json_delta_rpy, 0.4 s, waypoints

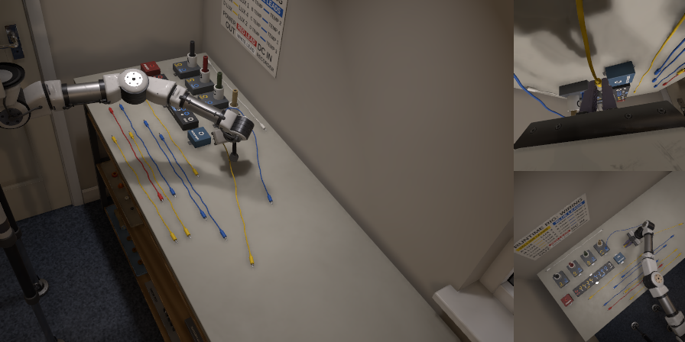R 877 -134 917, 5 67 -74, -100 6 -1, 10. Base. Camera 228 -1294 2047, 42 59 -69, 86 -49 10

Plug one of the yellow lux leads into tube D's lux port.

{"arm": {"position": {"x": 9.1, "y": 29.9, "z": 38.6}, "rotation": {"roll": -16.9, "pitch": 1.0, "yaw": 20.1}, "grip": 0.00}}
